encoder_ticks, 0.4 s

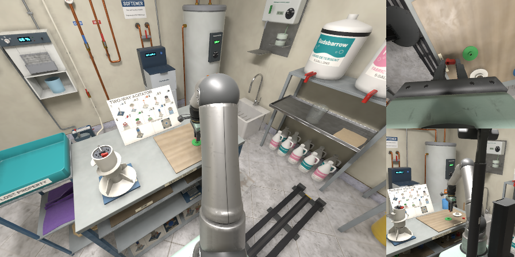R joints 30 34 4 96 -3 51 80, 524 -252 140, 0 -1 -100, 97 -26 0, 24. Torso joints 535. Base. Camera 4 104 736, 64 -41 -65, -54 -84 0
2393,2430,2094,3136,2010,2623,2960,24,535,0,0,2048

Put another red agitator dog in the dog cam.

2306,2351,2108,3157,2010,2685,3026,0,535,0,0,2048
